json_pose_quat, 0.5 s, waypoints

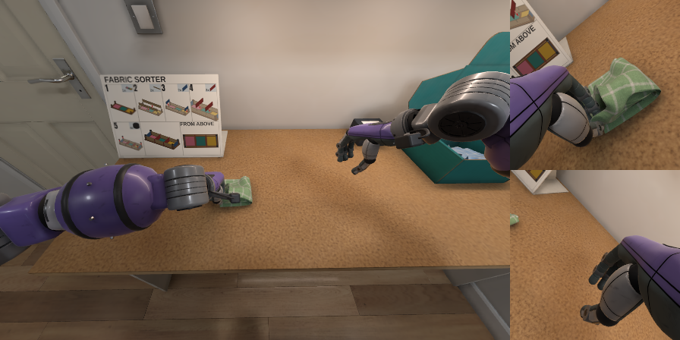R 503 -241 163, 1 1 -100, 94 35 1, 32, tips 15 23 124, 21 70 125, 4 70 125, -13 71 121. L 476 106 34, 0 0 -100, -100 -1 0, 0, tips 16 -43 121, 21 -57 124, 4 -58 124, -12 -55 122. Base. Head 0 46. Camera 186 0 464, 70 0 -72, 0 -100 0
{"right": {"position": [0.503, -0.241, 0.163], "rotation": [0.004, 0.572, 0.820, 0.006], "gripper": 0.032, "thumb": [0.015, 0.023, 0.124], "index": [0.021, 0.070, 0.125], "middle": [0.004, 0.070, 0.125], "ring": [-0.013, 0.071, 0.121]}, "left": {"position": [0.476, 0.106, 0.034], "rotation": [0.002, -0.712, 0.702, 0.000], "gripper": 0.000, "thumb": [0.016, -0.043, 0.121], "index": [0.021, -0.057, 0.124], "middle": [0.004, -0.058, 0.124], "ring": [-0.012, -0.055, 0.122]}, "base": [0.000, 0.000, 0.000], "head": [0.000, 0.801]}

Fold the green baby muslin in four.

{"right": {"position": [0.503, -0.241, 0.162]}, "left": {"position": [0.476, 0.104, 0.026], "rotation": [0.002, -0.712, 0.702, 0.002], "gripper": 0.001, "thumb": [0.016, -0.047, 0.120], "index": [0.021, -0.052, 0.122], "middle": [0.004, -0.057, 0.124], "ring": [-0.012, -0.056, 0.122]}, "head": [0.000, 0.804]}
